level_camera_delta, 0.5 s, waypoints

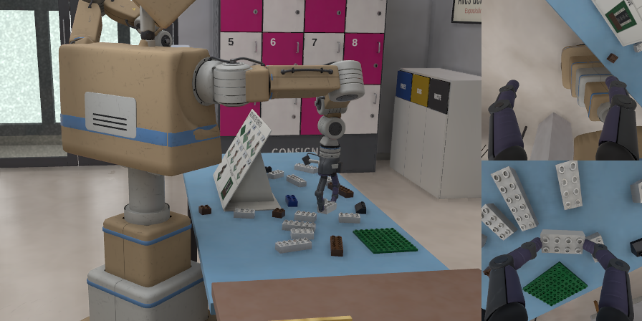R 267 558 1693, 0 100 0, 57 0 82, 56, tips 0 -36 146, 0 37 146. L -266 332 1962, 0 100 0, 80 0 -60, 126, tips 0 75 146, 0 -74 147. Base. Camera 629, 0 24 97, 100 -1 0

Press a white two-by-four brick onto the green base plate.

R609511443500562500485t500534488i500448477 L501500499 B500500500
